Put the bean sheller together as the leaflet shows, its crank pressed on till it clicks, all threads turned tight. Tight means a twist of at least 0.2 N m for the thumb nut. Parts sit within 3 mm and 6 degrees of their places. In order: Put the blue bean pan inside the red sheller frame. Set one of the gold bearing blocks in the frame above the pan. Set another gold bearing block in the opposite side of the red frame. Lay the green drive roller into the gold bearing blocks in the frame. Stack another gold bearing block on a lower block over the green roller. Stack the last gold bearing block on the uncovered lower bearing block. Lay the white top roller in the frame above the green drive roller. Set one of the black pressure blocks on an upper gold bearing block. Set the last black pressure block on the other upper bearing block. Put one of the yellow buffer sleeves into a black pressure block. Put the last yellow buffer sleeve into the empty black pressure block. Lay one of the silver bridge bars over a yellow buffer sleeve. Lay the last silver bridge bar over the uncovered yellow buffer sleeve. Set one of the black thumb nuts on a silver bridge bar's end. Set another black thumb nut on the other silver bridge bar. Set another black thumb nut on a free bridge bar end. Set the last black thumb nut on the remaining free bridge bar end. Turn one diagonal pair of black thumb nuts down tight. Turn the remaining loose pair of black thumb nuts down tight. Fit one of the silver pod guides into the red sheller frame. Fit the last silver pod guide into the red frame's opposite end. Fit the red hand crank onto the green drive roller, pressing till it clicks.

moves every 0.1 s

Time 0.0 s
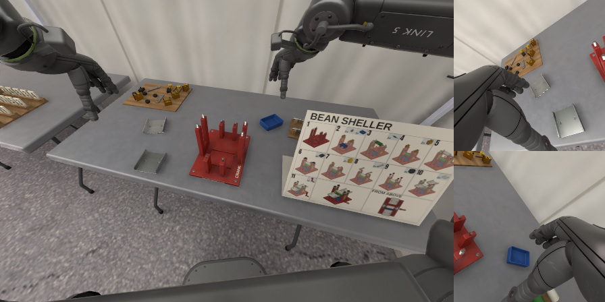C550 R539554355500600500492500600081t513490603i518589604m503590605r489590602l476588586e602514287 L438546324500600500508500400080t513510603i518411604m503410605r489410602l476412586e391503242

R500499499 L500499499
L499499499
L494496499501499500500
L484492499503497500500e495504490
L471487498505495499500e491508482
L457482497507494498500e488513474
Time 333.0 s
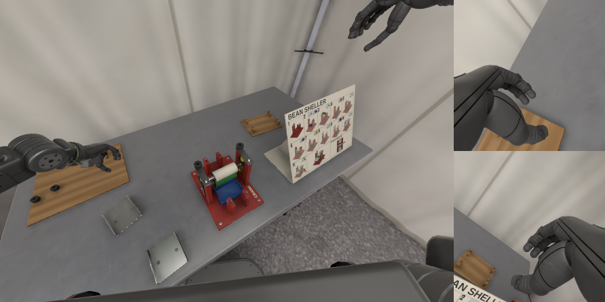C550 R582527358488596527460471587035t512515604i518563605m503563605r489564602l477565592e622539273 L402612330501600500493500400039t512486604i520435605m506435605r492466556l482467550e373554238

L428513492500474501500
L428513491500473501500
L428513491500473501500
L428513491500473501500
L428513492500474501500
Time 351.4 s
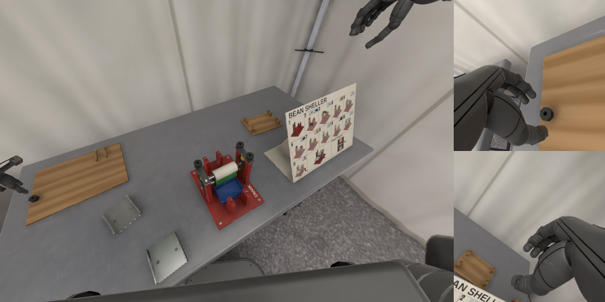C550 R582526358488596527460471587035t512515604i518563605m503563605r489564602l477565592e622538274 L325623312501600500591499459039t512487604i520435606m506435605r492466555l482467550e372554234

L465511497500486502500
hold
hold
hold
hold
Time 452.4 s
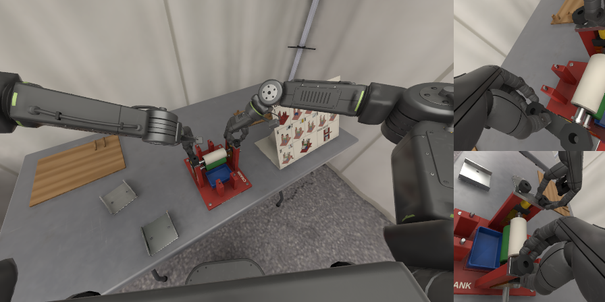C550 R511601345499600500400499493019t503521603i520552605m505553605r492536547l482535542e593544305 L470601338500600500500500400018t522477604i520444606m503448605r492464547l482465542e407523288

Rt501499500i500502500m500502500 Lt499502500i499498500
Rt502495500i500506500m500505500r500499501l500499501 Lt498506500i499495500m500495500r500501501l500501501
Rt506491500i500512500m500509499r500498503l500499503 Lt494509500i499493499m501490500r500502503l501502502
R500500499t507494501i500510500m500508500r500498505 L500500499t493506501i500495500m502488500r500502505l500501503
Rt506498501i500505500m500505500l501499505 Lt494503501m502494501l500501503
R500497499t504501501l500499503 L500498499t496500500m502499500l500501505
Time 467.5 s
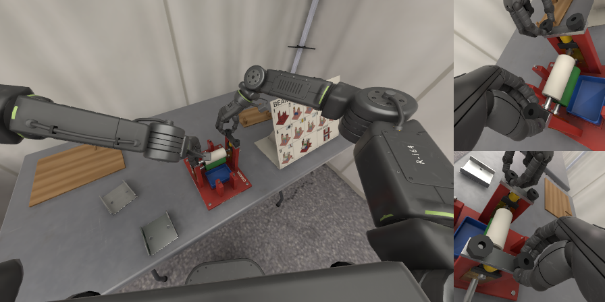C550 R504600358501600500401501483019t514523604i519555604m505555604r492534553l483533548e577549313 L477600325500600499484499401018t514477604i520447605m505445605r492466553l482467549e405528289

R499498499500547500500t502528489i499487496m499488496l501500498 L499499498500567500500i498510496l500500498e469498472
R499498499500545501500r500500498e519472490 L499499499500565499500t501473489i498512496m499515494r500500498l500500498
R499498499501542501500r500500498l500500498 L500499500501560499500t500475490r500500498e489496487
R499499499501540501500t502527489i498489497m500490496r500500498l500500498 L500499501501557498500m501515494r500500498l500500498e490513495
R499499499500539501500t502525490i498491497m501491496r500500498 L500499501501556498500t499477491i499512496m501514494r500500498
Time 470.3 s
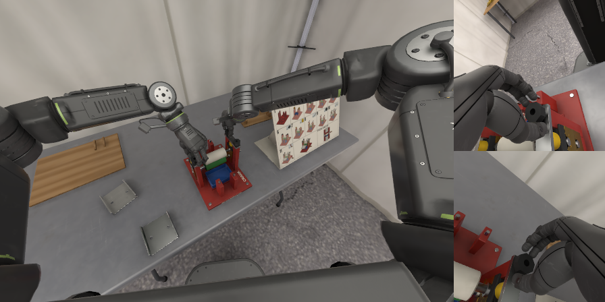C550 R504600358500600500470501595031t512517604i520561605m505561605r492534555l483533550e576525308 L477600325500600500420500559031t513483604i520439605m505439605r491466555l482466549e406545293

R500499499500475501500e512503497 L500499499500462500500l500501500e477492483
R501499498500462500500 L500500499500442500500
R501499498501455500500 L500499499500432500500l500501500e471474470
R500498498501455501500 L501499499500432499500
R500498500501458501500 L501498499501436499500
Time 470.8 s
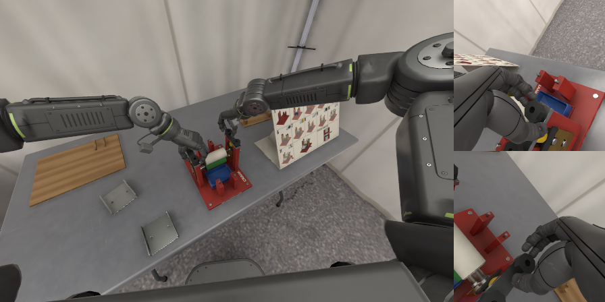C550 R504600358501600499427501568031t512517604i520561605m505561605r492534555l483533550e582528307 L477600326498600500401498486031t513483604i520439605m505439605r491466555l482467550e396539285

R501499500501461501500 L501498498501441498500e499462486
R501499500501461501500 L502498497500443498500e499484493
R501500499500461501500 L502498497500443498500
R500500499500459501500 L501498499501439499500
R500500499500456500500 L501498502502434499500t500499500m500501500
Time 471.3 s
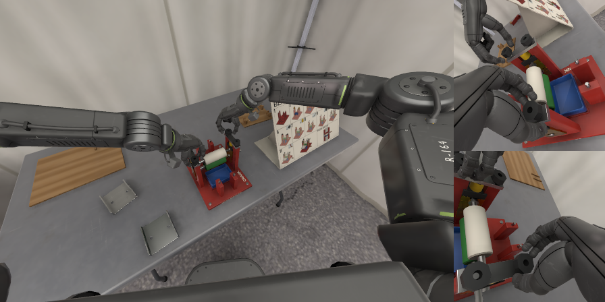C550 R504600358501600499402501522031t512517604i520561605m505561605r492534555l483533550e585541309 L477600325498600498441497419031t513483604i520439605m505439605r491466555l482467550e396531282

R500499498500454500500t500504500i500496500m500495500e477527511 L501498502502429499500t500495500i499504500m500505500e531502530
R500499498500452501500 L501498502502427499500e545494535
R500499498500460501500t500504500 L501497501502440500500t500495500i500504500m500505500
R500499498500473501500t500503500i500496500m500496500 L500498499502461501500t500496500i500504500m500504500
R500499499501496500500t500498500 L500498499501494501500t500501500
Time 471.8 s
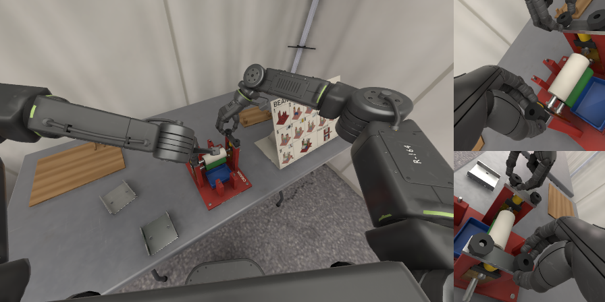C550 R504599358500600499405500469022t513521604i520556605m505556605r492534555l483533550e575550313 L477599325500600500517500401022t513479605i520444605m505444606r491466555l482467550e409530292

R499499498501518500500t500504499i500499500m500498499e513493496 L500500499500527501500t501493498m500504498e480502487
R500500499501535500500t501511497i499497499m500496498r500500498l500500498 L500500499500553500500t502482494i499506498m500509496r500500498l500500498
R500499499500544500500t501518495i499494498m500493497 L500500498500567500500t503471489i499510496m500513494l501500498e460502468
R500499499500546501500t503521493i499492497m500491496r500500497 L500499498500570500500t501472489i499511496m500513494r500500498
R500498499500544501500t504522493i499491497m500490496l500500498 L499499499501568499500t501472489i498511496m499514494r500500498l501499498
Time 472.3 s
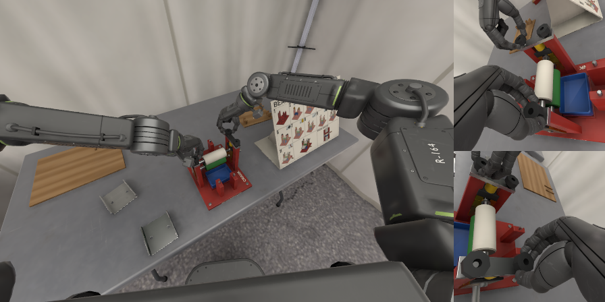C550 R505600358501600500401501517018t511523603i520555604m505553604r492534553l482533548e583545310 L477600325498600498448497415017t514476604i520446604m505445605r491466553l482467548e399531285

R500498498500542501500t505525490i498489496m499489495r500500498e506465492 L500499499501564499500m499515493r500500498
R500498498500540501500t505526490r500500498l500500498 L500499500501560498500t501474489r500500498l500500498
R499499498500538501500t505527489i498487496m499487495r500500498l500501498 L500498501501557498500t501476490i499511497m501515494r500500498l500500498
R499499498500539500500r500500498e487468496 L500498501500559498500t500477491i499510497m501514494r500500498e501533512
R499499499500542500500r500500498l500501498 L500499500500564498500m500513495r500500498l500499498
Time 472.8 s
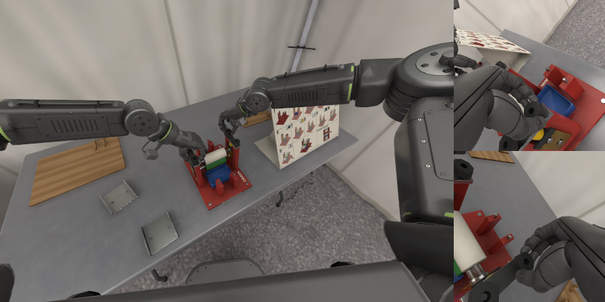C550 R505600358500600500424500565017t511524604i520554605m505553605r492533550l482534545e583530308 L477600325497600500402497480018t515476604i520446605m506445605r492466550l482466545e395534283

R499499499500546500500 L501499499499570498500t498479492i499509497m499513495r500499498e521535528
R499499499500548500500t505523491i498488496m500488495 L501499499499573497500t498481494i499508498m499511496r500500498
R499499499501540500500t503512497i499494499m500494498 L502498499499561497500t499491498i500504499m500505498r500500499e533518530
R499499499501527500500t501500500i500501500m500499500r500500501l500500501 L502498499499540498500t501500500i499500500m501500500r500501501l500501501
R499499499501505500500t500499500m500501500 L502499499500506499500t500501500i500499500m501499500
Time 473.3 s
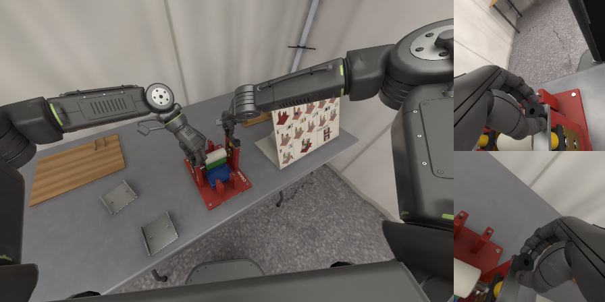C550 R505600358500600500467500594020t510522604i520555605m505554605r492533549l482534544e576524308 L477600325500600500417500556020t516478605i520445605m506445605r492466549l482466544e404544292

R499499499500483500500t501499500i500502500m500502500 L501499499500472500500i500498500m500498500r500500501
R500499498500465500500t501499500i500503500m500502500 L500499499500447500500t499501500i500498500m500497500e472486475
R500499499500456500500t501498500i500504500m500503500 L500499499500433500500t499502499i500496500m500496500
R500499499501455500500t500497500m500504500 L500499499500432500500t499504499i500495500m500496500r500500502l500500501
R500499500501459501500i500501500m500503499 L501498499500437499500t498503500i500495500l500500503e492458480
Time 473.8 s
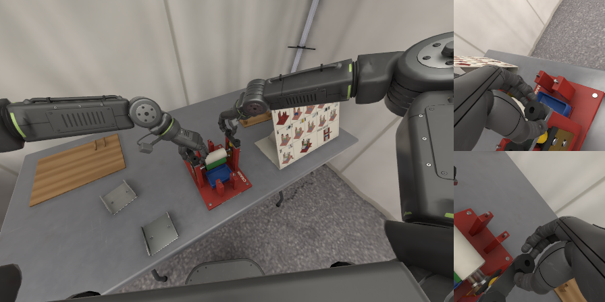C550 R504600358501600499428501569027t511519604i520559605m505559605r492533550l482534545e581527307 L477600326498600500401498488029t514481604i520440605m506440605r492466550l482467545e397539285

R501499500501461501500t500498500m500503500r500500501l500500501 L501498498500442498500i500497500r500499504e501458486
R501499500500462501500t501499500i500501500r500500502l500499502 L501498497500444498500i500500501r500500503e501476492
R501499499500462501500r500499502l500499503 L501499497500444499500i500501500r500500503l501500501e500497499
R500500499500460500500t502500500r500500502 L501498499501440499500i500501500l501500501
R500500498500457500500l501499502 L501498502502435499500r500500502l500500501
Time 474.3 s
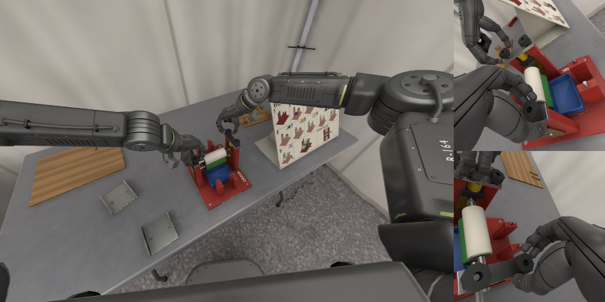C550 R504600358501600499403501524030t512518604i520560605m505561605r492533552l482533548e585540309 L477600325498600498439497421031t513483605i520439605m506439605r492466555l482467548e396530282

R500500499500454500500t501504500i500496500m500495500r499501504l500500503 L501497503503430499500t500495500i500504500l500500502e530503528
R500499498500452501500 L502497502503428499500e544493534
R500499498500458501500 L501498501502436500500t500495500i500504500
R500499498501470501500t500498500i500497500m500496500 L501498500502456500500t500496500i500504500
R500499498501491501500t500502500i500501500m500499500 L500499499501486500500t500491498i500503499m499505499r500500499
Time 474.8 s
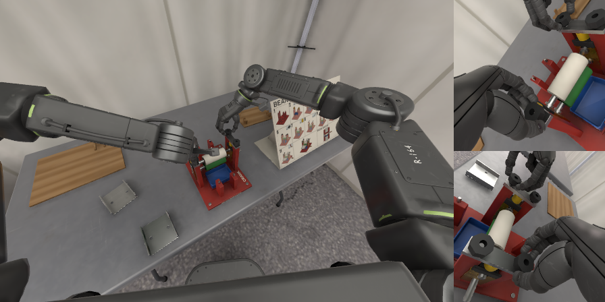C550 R504600358500600500405500470023t513520604i520556605m505555605r491534556l482533550e576550313 L477600325501600500516499401024t512479605i520444605m506439605r492466556l482467550e409529292

R499500499501514500500t500511498i499496499m500495498r500500498l501500498e509494497 L500499499500521500500t502480494i499508498m499510497r500500497l500500498e486500490
R500500499500532500500t501521494i499492498m500492496 L500500499500548501500t504471488i498512496m499514495
R500499499500543500500t501515496i499494499m500494497r500500497 L500499499500565501500l501500498e461501469
R500499499500545500500t502517495i499494498m500493497l501500498 L500499499500570500500t504472488i498514495m500511496r500500498l501499498
R499499499500544501500t503520494i499493498m500492497r500500498 L500499500500567499500t504473489r500500498
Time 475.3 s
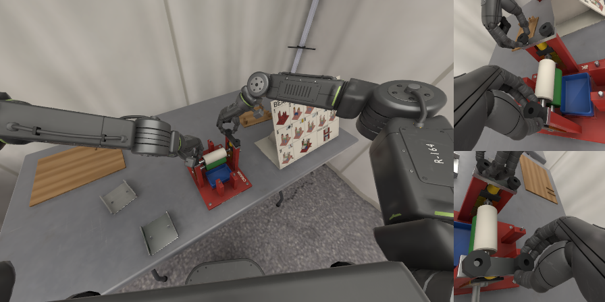C550 R505600358501600500401501514020t512522604i519554604m505554604r491534553l482533548e583545311 L477600325498600498451498413018t512475604i519445605m505444604r492466552l483466547e400530285

R500499499500541501500t503523492i499492497m500490496r500500498l500500498e507467492 L500499500501563499500r500500498l500500498e489493486
R500498499500539501500t503525490i499491497m499489495r500500498l500500498 L500499501501558498500r500500498l500500498
R500499499500537501500t504527489i499491497r500500498 L501499501502556498500
R500499499500537500500t504528489i498488497m499486495r500500498l500500498e489468496 L501499501501556498500t504475490i499514496r500500498l500500498e498531510
R500499499500540500500i498488496r500500498 L501499500501561499500
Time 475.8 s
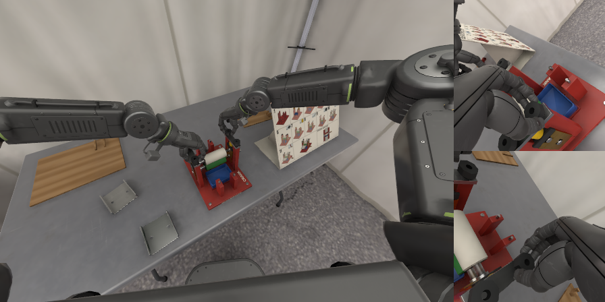C550 R505600358500600500422500562018t513523604i520554605m504554605r492533550l482533545e584531308 L477600326498600500403498474018t513476604i520445605m505445604r492466549l482466544e396533283

R500499500500544500500 L501499499500567499500t502476491i499513496m500509497r500499498l500499498
R500499500500547500500t503526490m500487494r500501498l500501498 L502499498500572499500t501477491i498512496m500508497e527532531
R500499500501545500500t502517495i499493498m500491497r500501499l500501499 L502499498499568498500t500485495i498508498m500505498
R500499500501533500500t500504499i500498499m500498499r500500501l500500501 L502499498499549498500t500496499i499502499m500502499r500501501l500501501
R500499500501519500500t500499500i500501500m500501500l500499501 L502499498499528499500t500501500i500499500m500499500r500501501l500501501
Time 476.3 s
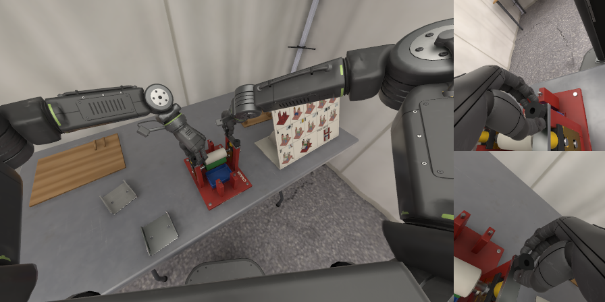C550 R505600358500600500466500594020t512521604i520554605m504554605r492534549l482534544e576524308 L477600325501600500416500554020t514477604i520444605m506445604r492466548l482466544e404544292

Ri500502500m500502500 Lt500501500i501498500
R501499499500503500500t501500499i500503500m500502500 Lt499501500i500498500m500498500
Rt501499499i500503500m500503500 Lt499501500i500497500m500497500
Rt501497500i500504500m500505500r500500501l501500501 Lt499504499i500496500m500495500r500500502l500500501
Rm501504500r500500502l501499502 Lm500497500
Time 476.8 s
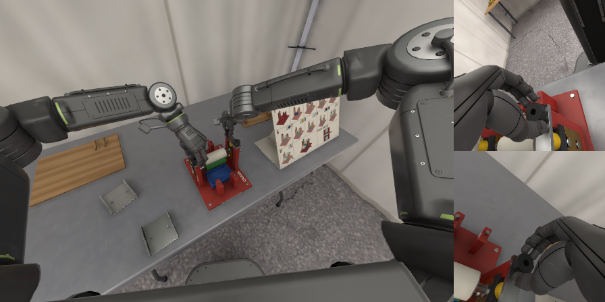C550 R505600358500600500470500595028t513518604i520558605m504559605r492533550l482533545e575524308 L477600325500600500420500559029t514482604i520440605m506440604r492467550l482466544e406545293

Rt500498501i500503501m501503500l501500504 Lt499503500m500498501r500499504l500501504
R500500499500489500500r500501504 L500499499500484501500t499501500r500500503e491496493
R500500499500475500500 L500500499500462501500t499499500r500501503l500500503
R500500498500462500500 L499499499500441500500t500499500r499500503l501500503e469483472
R500499498500455500500r500500502l500500501 L500499499501431500500i499500500
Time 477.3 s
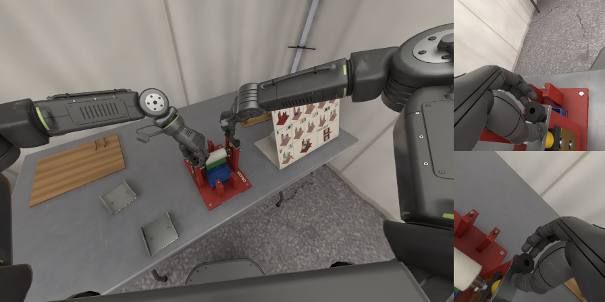C550 R504600358501600499446501584031t513517605i520561606m505561605r492534554l482533549e578525307 L477601325498600500403498523031t513483604i520439605m506439605r492467554l482467549e401543289

R500498499501455501500l500500501 L500498499501432499500e482461473
R500498500501459502500 L501498499501438499500
R501499500501463502500 L501498498501444498500e505454487
R501499500500464501500 L502498497500447498500e504474493
R501499499500464500500 L502499497500447498500e501497500
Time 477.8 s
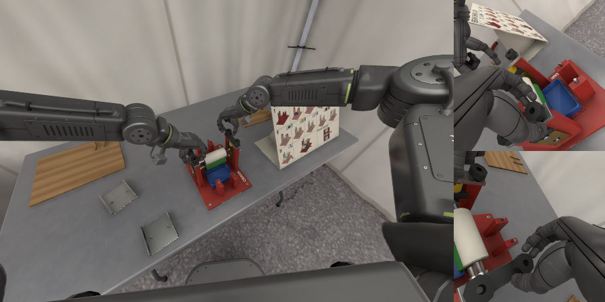C550 R504600358500600499410501544031t513517605i520561606m505561605r492534555l482533550e584535308 L477600325498600499417498444031t513483604i520439605m506439605r491466555l482467550e397527282

R500500498500463500500 L501499498500444499500
R500500498501459500500 L500498501502437499500
R500500499501456501500t500504500i500496500m500497500 L500497502502431499500t500497500i500503500m500504500
R501499499500452501500t500506500i500494500m500495500 L501497502502427499500t500496500i500504500m500505500e544490532
R500499498500454501500i500494500 L501498501502430500500t500496500i500504500m500505500e559474532
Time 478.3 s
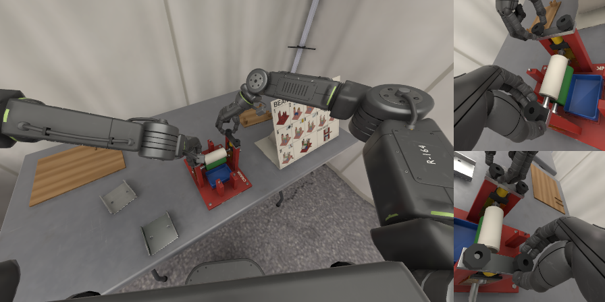C550 R505600358501600500401501488024t513521605i520557606m505557605r492534555l482533550e581547311 L477600325501600498491498400025t513480604i520442605m506443605r491466555l482467550e403529288

R500499498500466501500t500505500m500495500 L501498500502449501500t500496500i500504500m500504500
R500499498500483501500t500507498i500496499m500498499 L500498499502475501500t500497500i500504500m500501499
R499499499501508500500t500518494i499492497m500494497r500500498l500500498e505497498 L499499499501512501500t500499500i500499500m500502499
R499500499500528499500t501527489i498486495m500489495 L499499499500542500500t502488497i500504499m499508497r500500499l500500499
R499499499501541499500r500500497e527481490 L499499499500563500500t503477492i499509497m499513495r500500497l500500498
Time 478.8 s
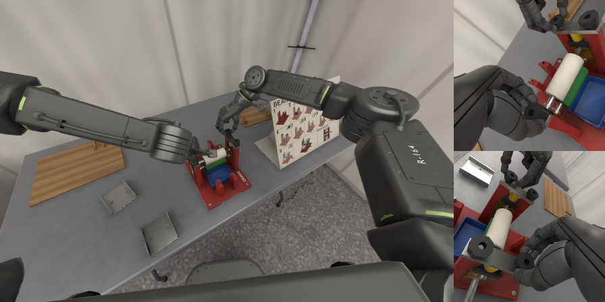C550 R504600358500600500403500478019t514524604i520554605m505555604r492534554l482533548e577549312 L477600325500600499506499400022t513478604i520444605m506444605r491466555l482467550e410523291

R499499499500546500500t502528489i498486495m499487495l501500498 L499500498500570500500t503472489i499513496m499515494
R499499499500544501500i498486495m499487495r500500498 L499499499501568500500l501500498e466507474
R499499500500541501500t502527489m499488495r500500498l501501498 L499499499501563499500t500474489i498512496m500516493r500500498l501500498
R500499500500538501500t502523491i498489496m500491496r500500498l500500498 L500499500501558499500r500500498e485508490
R500499500500536501500t501520493i499491497m500492497r500500498l500500498 L500499501501555498500t499476490r500500498l500500498e488522498
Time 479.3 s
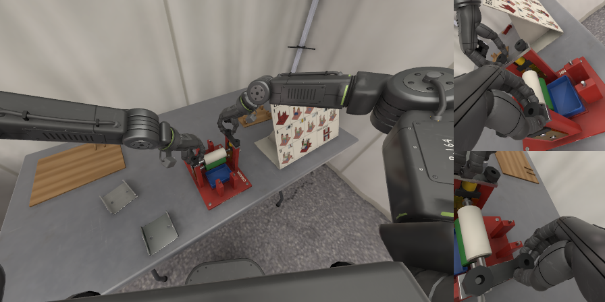C550 R504600358500600499408500540018t513523604i520553605m505554604r492534551l482534545e585539309 L477600325498600499421498438017t515475604i520447604m506445605r492466551l482467547e398525282

R500499500500535500500t501518494i499492498m500493498r500500498l500500498 L500499501501554498500t499477491i498511497m499515494r500500498l500500498
R500499500500537500500t500517495i499493498m500494498r500500498e488469496 L500499500500558498500t498478492i499509497m499513495r500500498
R500499499500542499500t501516495 L500499500500564499500t497481493i499508497m499511496r500499498l500499498
R500499500500546500500t501515496i498494498r499501498l500501499 L501499500499570498500t496483494i499507497m499510496r500499498e519538527
R500499500501548500500t501513496m500494498 L501499499499574498500t496486495i499506498m499509497
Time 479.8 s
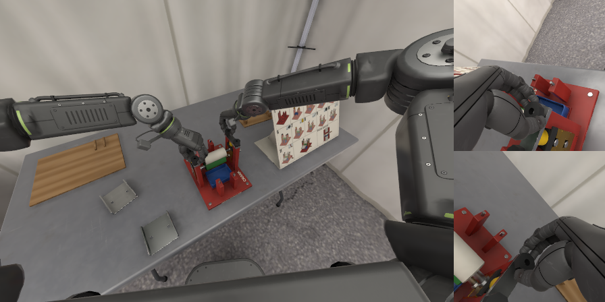C550 R505600358501600499437501578019t512523604i520554605m505555605r492534548l482534544e580526308 L477600326498600500400498507017t515475604i520446604m506445605r492466549l482466544e397540286

R500499500501540501500t501506499i499497499m500497499r500501500 L502499499499562498500t498493499i499503500m500505499
R500499500501527501500t501500500i501500500m500499500r501499501l500499501 L502499499499541498500t501500500i500501500m501500500r500501501l500501501
R501499500501505501500t500499500i501501500m500501500 L502499499499506499500t500501500i500499500m501499500
R500499499500482500500t500499500i501502500m500502500 L501499499500471500500i500498500m500498500e485492487
R501500498500465500500t500499500i500503500m500503500 L501499499500445501500t499501500i500497500m500497500
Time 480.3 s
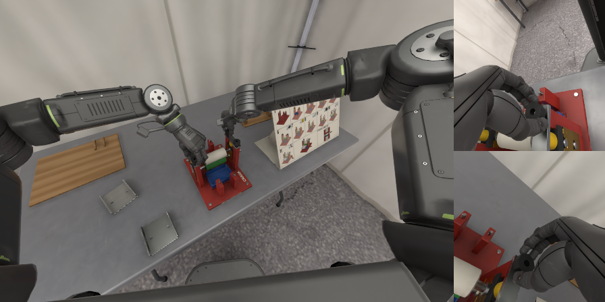C550 R504600358500600500458501591023t512520605i521555605m505557605r492534549l482533544e577525308 L477600325499600500409499542022t516479604i520444605m506443606r492467549l482467545e403544291

R501499498500456500500t500498500i500504500m500504500 L500499500500432501500t499502500i500496500m500496500
R501499499500455501500t500496499i500505500m500504500r500500502l500500501 L501499500500431499500t499505500i500494500m500496500r500500503l500500501e481465474
R500498501501458501500t500497500i499504500r499501504l501499502 L501499499501436499500t498504500i500496501l500500503
R500499501501461501500l500499504 L501498498501442498500t498502500m499499500e503456487
R500499500501463501500r499499503 L501498497500445498500t498500500r500500502e502477493
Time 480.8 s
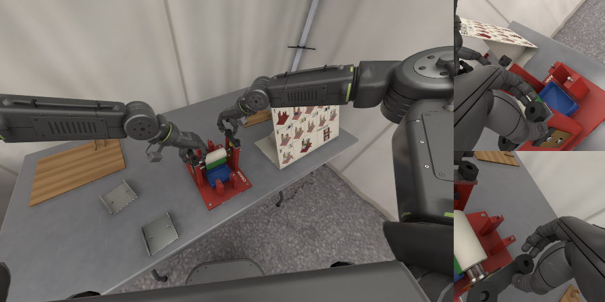C550 R504600358501600499418501557031t512517604i520561605m505561605r492534552l482533546e583532308 L477601326498600500407498463031t514483604i520438606m506439606r492467552l482467547e396531282

R501499499500463501500t500501500r500499503l500500502 L501498497500445498500r500500502l501500501e501499500
R500499498500461501500r500500502l500500501 L501499499500442499500l501500501
R500499498500458501500r500500502l501500501 L501498501502436499500r500500502l501500501
R500500499501454501500t500504500i500497500m500497500l500500502 L501498502502430499500t500496500i500506499m500505499r500499502l500500502
R501500499500452501500t500505500i500496500m500495500r500500501e471524512 L501497502502426499500t500495500i500507499m500506499e544495534
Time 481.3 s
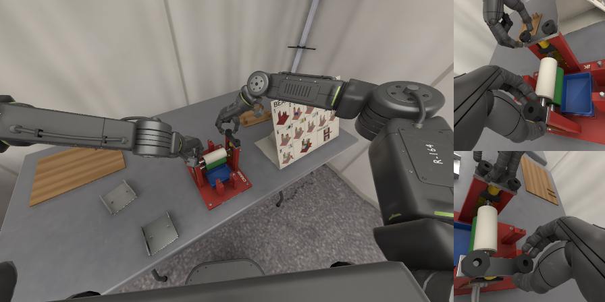C550 R504600358501600500400501500028t512519605i520560605m505560605r492533555l482532549e583546311 L477600325500600498473498404027t513481604i520441605m505441605r492466555l482467549e399531285

R500500498500455501500t500505500i500496500 L501497501502431500500i500507500
R500499498500468501500t500505500i500496500m500495500 L500498500502451501500t500496500m500504500
R499499498501486500500t500504499i500499500m500499500 L500498499502479501500t501493498i499502499m500502499e520495511
R499499499501510499500t501515495i499494498m500494497r500500498l501501498 L500499499501515501500t502483495i498506497m500507497r500500498l500500498
R499499499501529499500t502525490i499489496m500490495 L499499499500545500500t503475491i498510496m499511495l501500498e468500477
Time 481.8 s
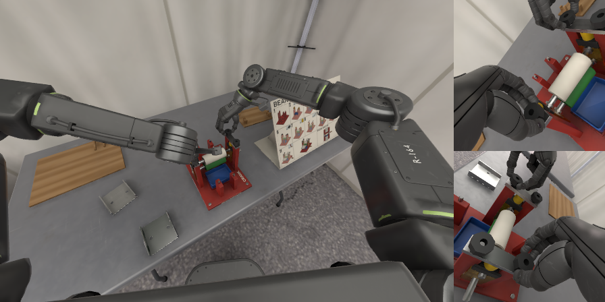C550 R504600358500600500404500474020t513523604i520556605m505555605r492534555l482533549e575549313 L477600325500600500512500401019t513477604i519446605m505445604r492466555l482467549e411529293

R499499499500542500500t502528489i498488496m500488495r500500497 L499499499500564500500t503475490i498511496r500500497
R499498499500546501500t503528489i498487496m500487495l500500498e525477489 L499499499500571500500t502474489i499511496m500512495l501500498e459501467
R499499499500545501500r500500498 L499499499500569500500r500500498
R500499499500542501500r500500498l500500498 L499499499500565499500i499512496m500512495r500500498l500500498
R500499499500539501500t503527489i498489496m499489495r500500498l500500498 L500499500501561498500t500476490r500500498l500500498e494493491
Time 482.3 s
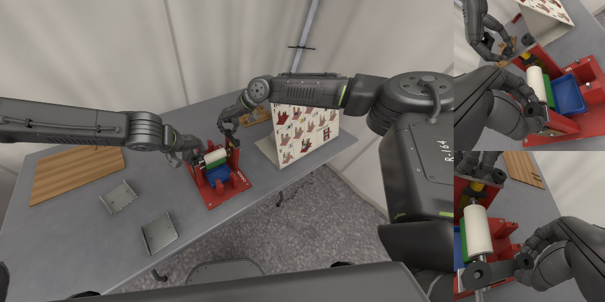C550 R504600358501600500405501533018t512523604i520554605m505554604r492533552l482533546e584541309 L477600325498600498429497430017t514475603i520446604m505444604r492466551l482467546e397528283

R500498499500537501500t503526490i499490497m499490496r500500498 L500499501501557498500
R500499499500536500500t502524491i499491497r500500498l500501498 L500499501501555498500t501477491i498511496r500500498l500500498
R499499499500539500500t502523491m500491496r500500498e486470497 L501499501501559498500t501478491m500512495r500500498
R499499499500543500500t503522492r500501498l500501498 L501499500500566498500t500479492i498510497r500500498l500499498
R500499500500547500500t504521493i498492498m500491497 L501499500499572498500t499479492m500510496r500499498e522537529
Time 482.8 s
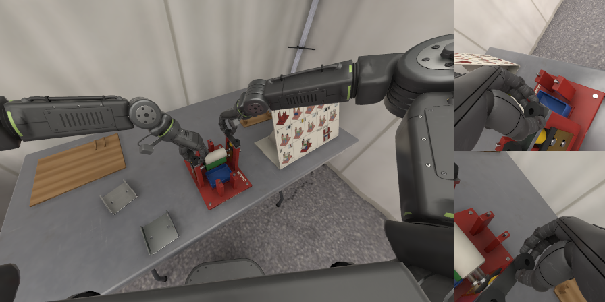C550 R505600358501600499435501576018t511524604i521554605m504555605r492534548l482534544e582528308 L477600326497600500400497503017t515476604i520446605m505445604r492466549l482466544e397537285

R500499500501547500500t504516495i498494498m500493497 L501499499499572498500t499483494i499508498m500508497
R500498500501537500500t501506498i499498499m500497499 L502498499499556498500t499493498i500503499m500503499r500500501l500500501
R500499500501524500500t499500500i501500500m500501500r500499501l500500501 L502499499499534498500t500501500i500500499m500499500
Rt499499500i501501500 L502499499499516499500t500501500i500499500l500501501
Rt500499500i500502500m500502500 Lt500501500i500498500m500498500
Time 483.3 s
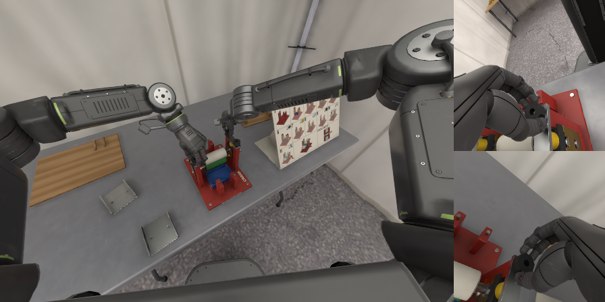C550 R505600358500600500470500595022t510521604i521556605m504556605r492533549l482535544e576525308 L477600325500600500419500559021t516479604i520445604m505444604r492466549l482467544e405545293

Rt501499500i500503500m500503500 Lt499501500i500497500m500497500
Rt501497500i500504500m500504500 Lt499502499i500496500m500496500
Ri500502500m500502500 Lt498502499i500498500m500498500
Ri500501500m500501500
R500499499500493500500t501498500i499501500m500501500r500500503l501499502 L500499499500489500500e495496496
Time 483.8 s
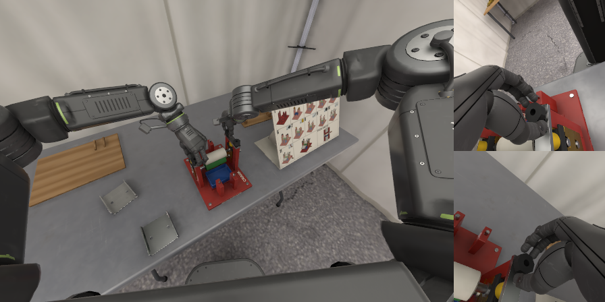C550 R505600358500600500470500596028t511518604i521559605m504560605r492533549l482535544e575525308 L477600325500600500420500560027t515481603i520442604m505441604r492466549l482467544e406545294

R500499499500479500500t501499500m501501500l500499503 L500499499500468500500
R500499499500465500500i499502500l500500503 L500499499501446500500e472484475
R501499498500456500500t501500500r500500502l500500503 L500499499501432500500t500501500i500499500m500499500r500500502l500500501
R501499498500454501500r500500502l500500501 L500499499501430500500t499501501i500498501m500499501r500501502l500500503e479463472
R501498500501458502500l500500501 L501498499500435499500r500501503l501501503
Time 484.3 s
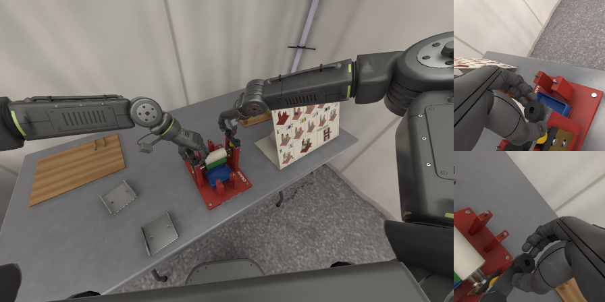C550 R505600358501600499429502571031t512518604i520561605m505561605r492533553l482534548e581527307 L477601326498600500401498489029t514482604i520440605m505440605r492467551l482467546e397538285

R500499500501462502500r500500502l500500501 L501498499500442498500i500498501m500499501e503454486
R500499500501464501500r500501502l501499502 L501498498500446498500m500499500r500500502l501501502e503473492
R501499499500463500500 L501499497500446498500t499500500e498501498
R500499499500462500500 L501498498501443499500r500500502
R500499499500459500500 L500498501502436499500
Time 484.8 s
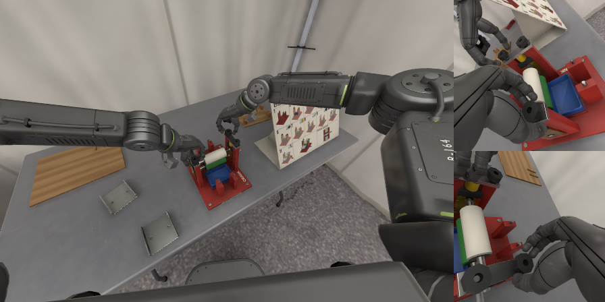C550 R504600358501600499404501527031t512518604i520561605m505561605r492534555l482533550e585540309 L477601325498600498436497423031t513482604i520439606m505439605r492467554l483468549e396529282

R500500498500455501500t500502500m500499500 L501497502502430499500t500498500i500503500m500502500r499499502l500499502e526506526
R501500498500452501500t500505500i500497500m500496500 L501497502502426499500t500496500i500506500m500505500e543493533
R500500498500452501500 L501497501502427500500i500506500e554489536
R500499498500463501500t500504500m500496500 L501498500502444501500t500496500i499505500m500505500
Rt500499500i500497500m500496500 L500499499502468501500t500496500m500504500e528492516
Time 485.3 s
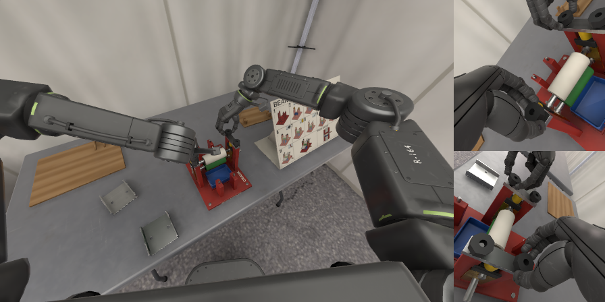C550 R504600358500600499405500469023t513521604i520558605m505557605r492534555l482533550e576550313 L477600325501600499521499402022t512479604i520445606m505444605r491466556l482467550e410528292

R499499498501503500500 L500499499501505501500t501492498i499505498m500504498r500500499l500500499
R499499499501525500500i500497501m500501500e518491494 L499500499500537500500t502481494i499510496m500508496r500500497l500500498e474500482
R500499499501540500500i500497501 L500499498500561500500t503473489i498514494m499512494
R500499499500546500500t501510498i500498499m500496498r500500499l500500499 L499499498500571500500l501500498e456502466
R500499499500545501500t502522494i499492497m500489496r500500497l500500498 L499499498501571500500t502473489i498514495m499513495r500500498l501500498
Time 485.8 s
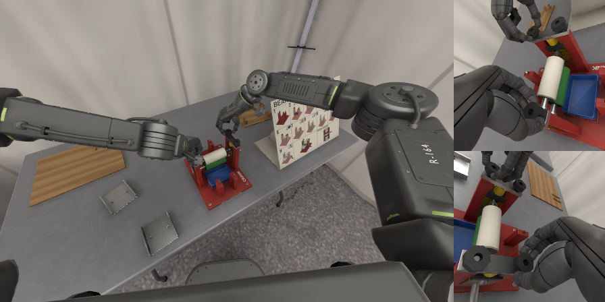C550 R504600358501600500400501499023t512520604i520555606m505556605r492534555l482533550e581546311 L477601325499600498475498403017t514476604i520447605m504445604r491466553l482467548e403528287

R500499499500542501500t503530488i498488495m499485494 L499499499501566499500t501474490i498515495m500513495r500500498
R500499498500539501500t504528489m499487495l501500498e505466493 L499499500501561499500t501475490r500500498l500500498e488497487
R499499498500537501500t504528489i498487496m499487495r500500498l501500498 L499499501501557498500t501476491i498514495r500500498l500500498e491513496
R499498498500536501500t504527489r500500498 L499499501501555498500t501479492i498512496m500512495r500500498
R499499499500538500500r500500498l500500498e489470496 L500499501501558498500t501481493i498511496m500510496r500500498l500499498
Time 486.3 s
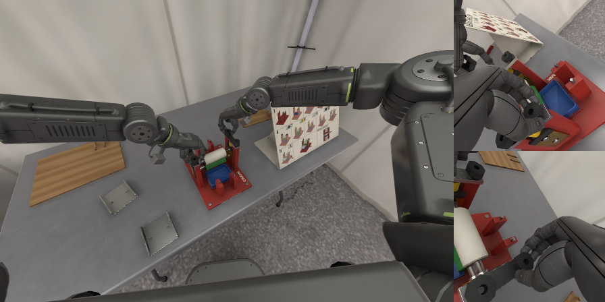C550 R504600358500600500414500551018t512523604i519555605m504553604r492534552l483533547e584533308 L477601325498600499411497454017t513476604i521447605m505445605r492466550l482467545e396530282

R499499499500542500500t504525490i499488496m500488495r499500498l500500498 L500499500500565498500t500483495i498509498m500509497r500499498
R499499499500546500500t504522492i499489496m500489495r499500498 L500499500500571498500t499485495m500508497l500499498
R499499499500548500500t504520493i499491497m500490496r500500498l500500498 L500499500499575497500m500507498e529533532
R499499500500542500500t502510497i499495498m500495498r500500499l500500499 L501499499499565497500t499492498i499505499m500504499
R499499500501529500500t501500500i499500500m500499500r500500501l500500501 L501499499499544497500t501500500i500500499m500501500r500501501l500500501
